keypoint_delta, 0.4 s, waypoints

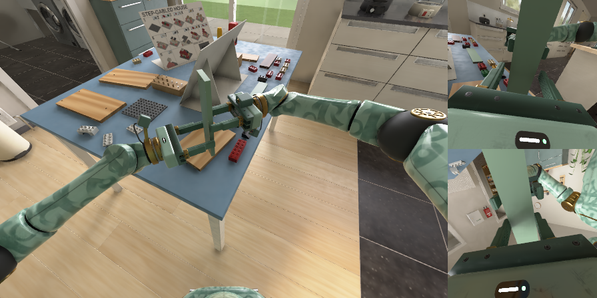R -34 287 336, -91 0 -42, 42 1 -91, 49. L -52 331 329, 91 0 42, 42 1 -91, 71. Base. Head 0 50. Camera 482, 0 77 64, 100 0 0

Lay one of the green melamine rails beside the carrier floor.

R500500500504499491495499509 L429443463480603492480603492 B500500500
